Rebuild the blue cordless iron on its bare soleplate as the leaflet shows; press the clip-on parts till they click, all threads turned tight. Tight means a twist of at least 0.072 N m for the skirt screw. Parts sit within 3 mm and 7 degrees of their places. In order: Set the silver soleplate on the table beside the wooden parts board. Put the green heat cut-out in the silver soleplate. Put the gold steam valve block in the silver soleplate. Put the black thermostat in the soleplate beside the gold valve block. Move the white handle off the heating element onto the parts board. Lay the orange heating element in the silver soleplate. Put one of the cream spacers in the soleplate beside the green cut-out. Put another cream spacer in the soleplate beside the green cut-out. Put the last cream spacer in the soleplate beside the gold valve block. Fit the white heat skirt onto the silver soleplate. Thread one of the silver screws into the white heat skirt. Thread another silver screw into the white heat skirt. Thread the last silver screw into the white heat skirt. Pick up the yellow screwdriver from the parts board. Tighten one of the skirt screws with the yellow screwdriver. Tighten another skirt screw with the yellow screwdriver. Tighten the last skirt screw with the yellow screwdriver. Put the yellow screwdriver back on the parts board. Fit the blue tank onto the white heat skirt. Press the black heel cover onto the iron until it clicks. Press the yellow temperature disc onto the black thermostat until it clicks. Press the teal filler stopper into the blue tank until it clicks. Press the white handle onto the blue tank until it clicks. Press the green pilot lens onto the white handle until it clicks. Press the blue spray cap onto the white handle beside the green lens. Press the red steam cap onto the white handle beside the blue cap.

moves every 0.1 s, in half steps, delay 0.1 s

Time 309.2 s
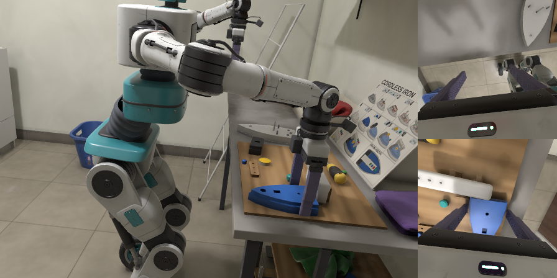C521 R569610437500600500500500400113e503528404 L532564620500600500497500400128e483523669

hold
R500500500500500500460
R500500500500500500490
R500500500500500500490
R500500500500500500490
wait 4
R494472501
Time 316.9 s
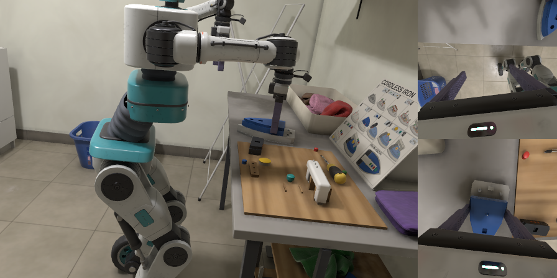C521 R574604560500600500476500403100e552527488 L516564632500600500514500401128e458523672

R500502500500500500511
hold
hold
hold
hold
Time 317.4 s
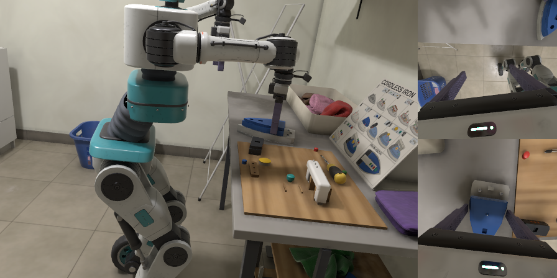C521 R574604560500600500476500403111e552527489 L516564632500600500514500401128e458523672

hold
R500470500
R497442495
R483434471
R468444444
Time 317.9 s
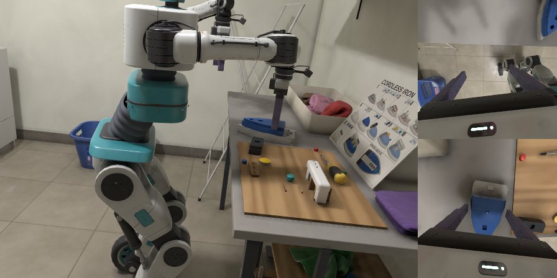C521 R573598559500600500476500403111e552523487 L516564632500600500514500401128e458523672

R458466425
R449490413
R446500408
R447504406e486494406
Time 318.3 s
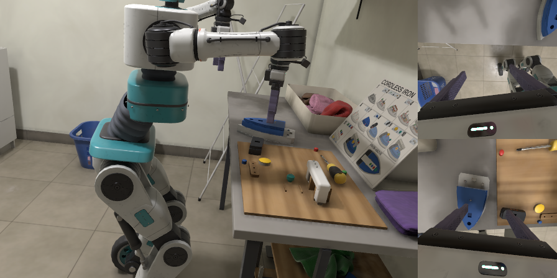C521 R565590544501600501476501403111e553518470 L516564632500600500514500401128e458523672

R449512410499498502500e481498412
R454524420e479508421
R469538446e486518450
R484546475e495518481
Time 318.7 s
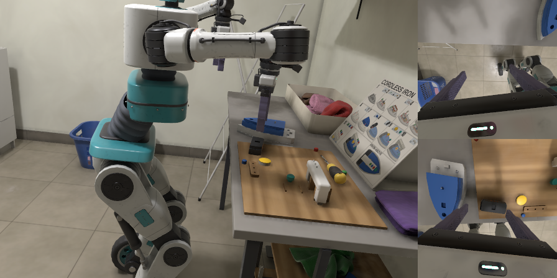C521 R555592527502600501477501403111e548518450 L516564632500600500514500401128e458523672

R493532492
hold
hold
hold
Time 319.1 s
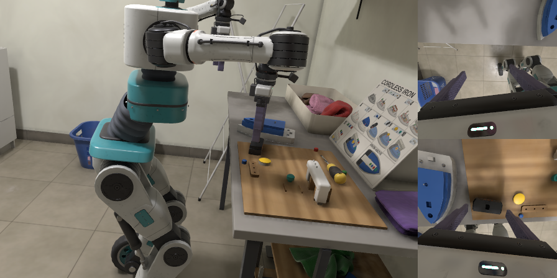C521 R552599522501600500477500403111e548521447 L516564632500600500514500401128e459523672

R500520500
R500540500
R500542500
R500536500
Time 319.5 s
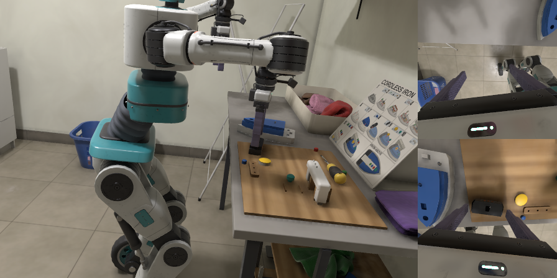C521 R552604522500600500477500403111e548523448 L516564632500600500514500401128e459523672

R500528500
R500522500
R500512500
hold
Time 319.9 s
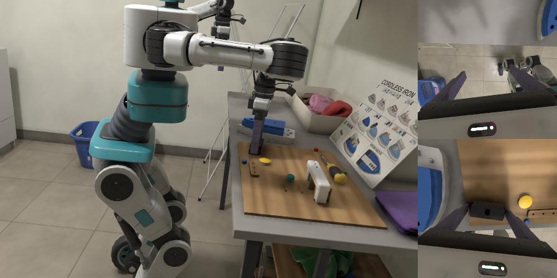C521 R552610522500600500477500403111e549527448 L516564632500600500514500401128e459523672

hold
R500500500502500501460
R500500500502500501460
R500500500500500500460
R500500500500500500460
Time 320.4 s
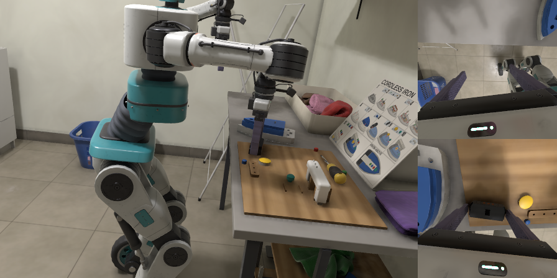C521 R552610522500600501477501403111e548527448 L516564632500600500514500401128e459523672

R500500500500500500490
R500500500500500500490
R500500500500500500490
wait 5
R500470500
R502440501
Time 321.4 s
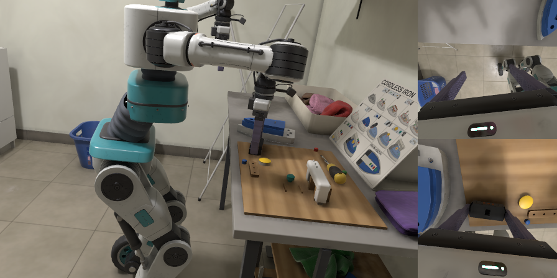C521 R552610522500600501477501403100e548527448 L516564632500600500514500401128e459523672

R506418505
R514412514
R535430536
R557458556
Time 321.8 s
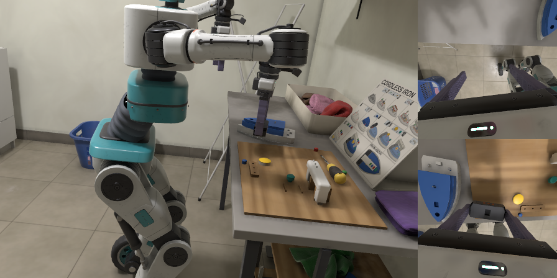C521 R554592524500600501477501403100e548519448 L516564632500600500514500401128e459523672

R570482569
R573494572500502500500e516494579
R575500573
R575500573
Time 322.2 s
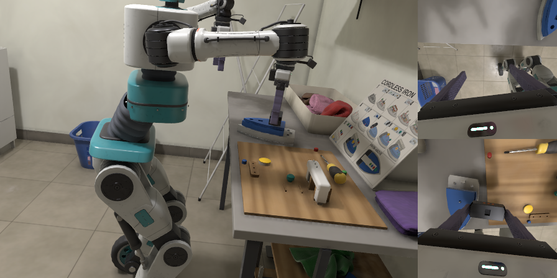C521 R569588539498600500476500403100e552517464 L516564632500600500514500401128e459523672

R573504572
R569506568
R551520549501502496500
R531532528
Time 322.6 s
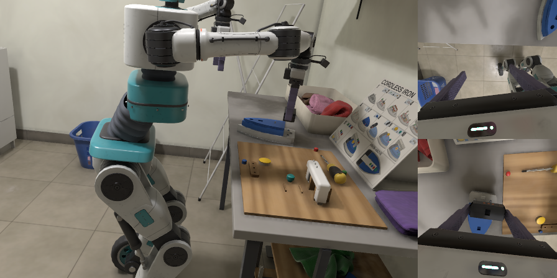C521 R584589554498600500476500403100e552519484 L516564632500600500514500401128e459523672

R514524511
R505510504501500498500
hold
hold
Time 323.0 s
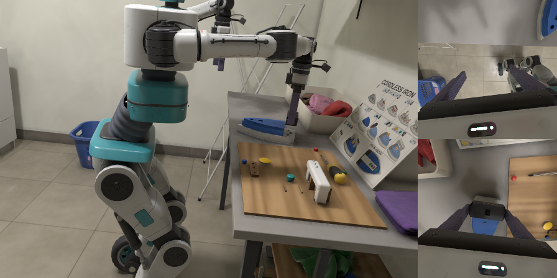C521 R587593557500600501476501403100e552522490 L516564632500600500514500401128e459523672

R501524498
R500548500
R500548500
R500534500
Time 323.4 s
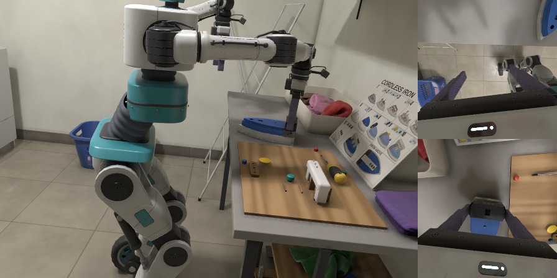C521 R587598556500600501476501403100e552525490 L516564632500600500514500401128e458523672

R500524500
R500518500
R500510500
hold
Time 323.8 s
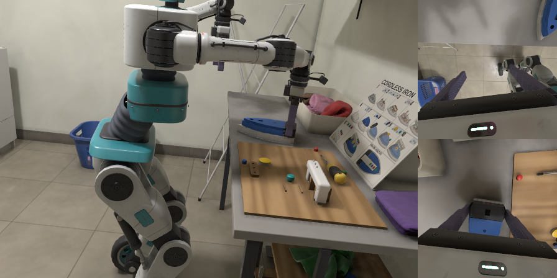C521 R587604556500600501476501403100e552528490 L516564632500600500514500401128e459523672

hold
R500512500
R500518500
R500524500
R501528498
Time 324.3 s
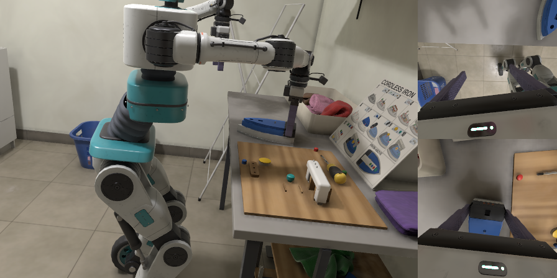C521 R587604557500600501475501403101e552528490 L516564632500600500514500401128e458523672

R500530500
R500528500
R500518500
R500508500
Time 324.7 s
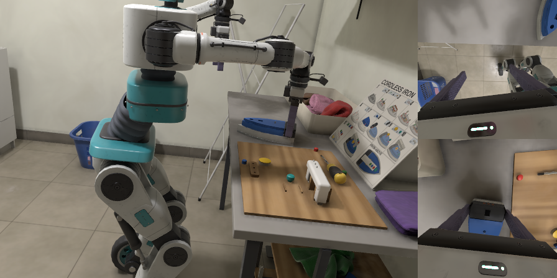C521 R587605556500600501475501403101e552528491 L516564632500600500514500401128e458523672

R500500500
R500494500
R500490500
R500488500
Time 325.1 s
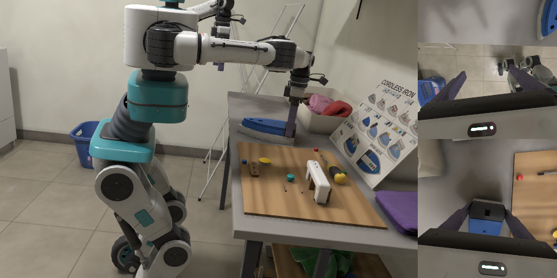C521 R587605556499600501475501403100e552528490 L516564632500600500514500401128e459523672

hold
hold
hold
R500494500502498501510
hold
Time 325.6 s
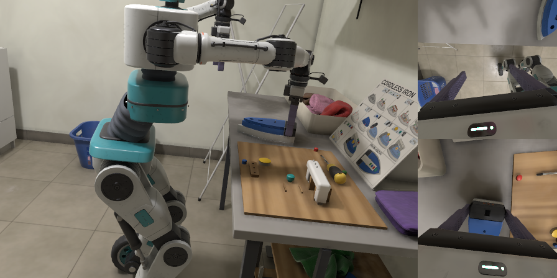C521 R587604556500600501476501403100e552528490 L516564632500600500514500401128e459523672

R498496499500500500500
hold
hold
hold
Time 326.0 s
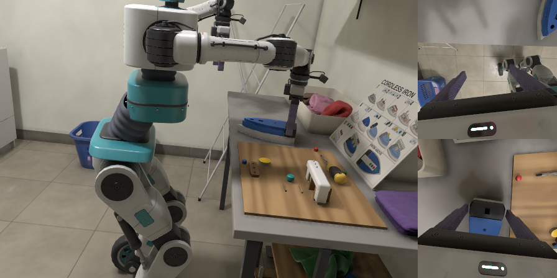C521 R587603556501600501476501403110e552527489 L516564632500600500514500401128e459523672

hold
hold
R499502502
hold
R498502499
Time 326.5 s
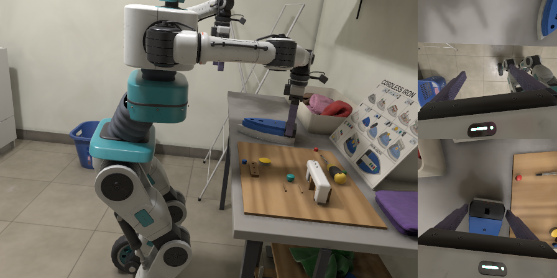C521 R587603556500600501476501403110e552527490 L516564632500600500514500401128e458523672

hold
hold
hold
R500470500
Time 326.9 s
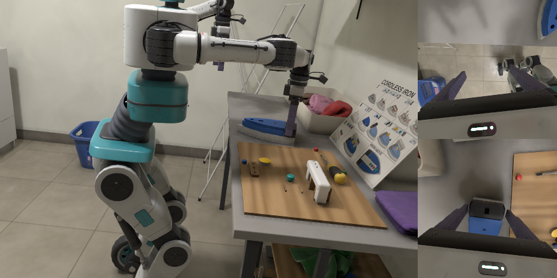C521 R587603556500600501476501403110e552527489 L516564632500600500514500401128e459523672

R500436500
R498412496
R493406484
R478422457
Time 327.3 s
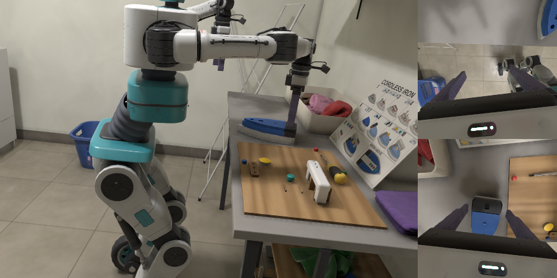C521 R586592556500600501476501403110e552521488 L516564632500600500514500401128e459523672

R465450428
R456476411
R453494406
R451502404
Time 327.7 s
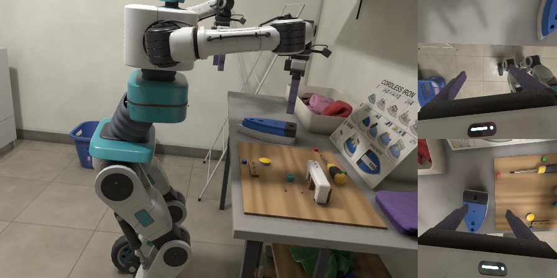C521 R580579542501600501476501403110e552514471 L516564632500600500514500401128e458523672

R451502404e476492399
R451502401497500503500
R451502401
R451502401
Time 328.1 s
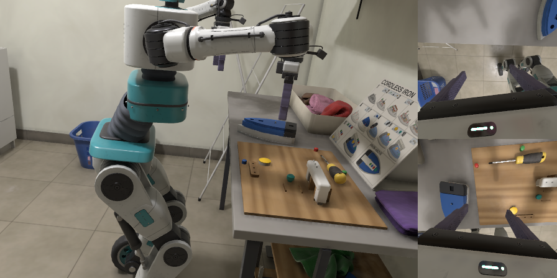C521 R570579524501600501476502403110e547513448 L516564632500600500514500401128e458523672

R451506404
R455526412
R461550425
R476578453
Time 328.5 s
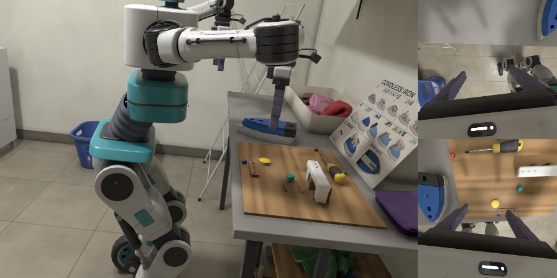C521 R559581501501600501476501403110e536516428 L516564632500600500514500401128e458523672

R491594480
R497584495e503528500
R498562499e505518504
R500534500
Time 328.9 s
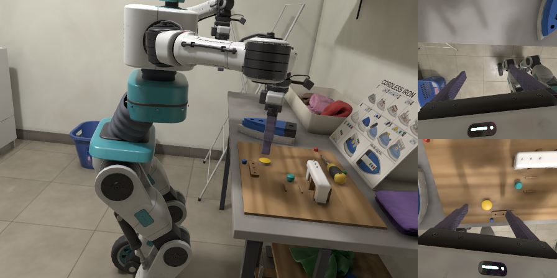C521 R555599494500600500476500403110e533524423 L516564632500600500514500401128e458523672

hold
hold
hold
hold
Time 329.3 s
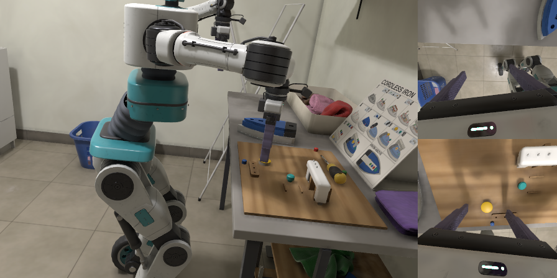C521 R555604494500600500476500403110e533525423 L516564632500600500514500401128e458523672

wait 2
R503498500
hold
R500500500
hold
R500500500500500500460
R500500500500500500460
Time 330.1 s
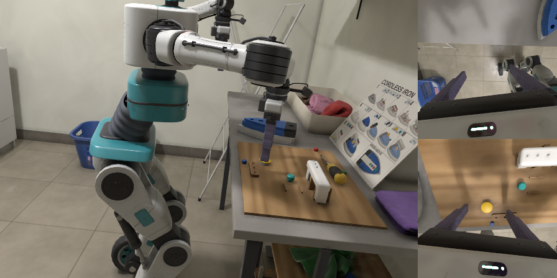C521 R556603494500600500476500403110e533525423 L516564632500600500514500401128e458523672

R500500500500500500460
R500500500500500500460
R500500500500500500468
hold
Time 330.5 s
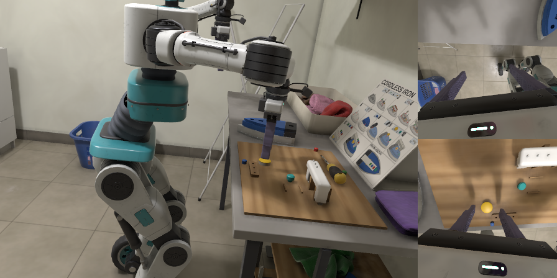C521 R556603494500600500476500403070e533525423 L516564632500600500514500401128e458523672

hold
hold
R500504500
R499520502
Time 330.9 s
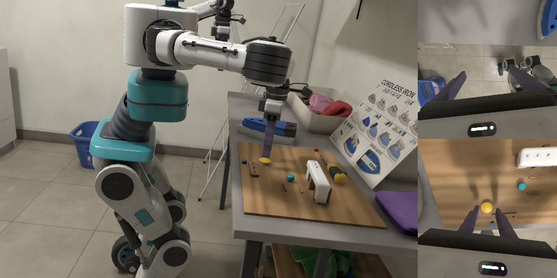C521 R556603494500600500476500403048e533525423 L516564632500600500514500401128e458523672

R500538503
R500538503
R500528500
R498514499
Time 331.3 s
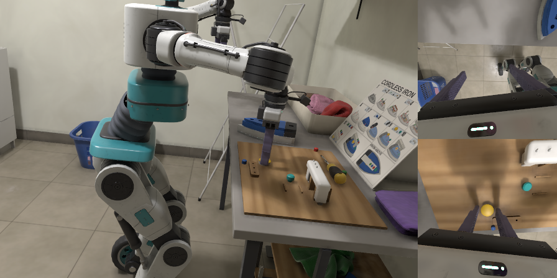C521 R556610495500600500476500403048e534528424 L516564632500600500514500401128e458523672

hold
R500500500
hold
R500500500500500500460
R500500500500500500460
R500500500500500500460
hold
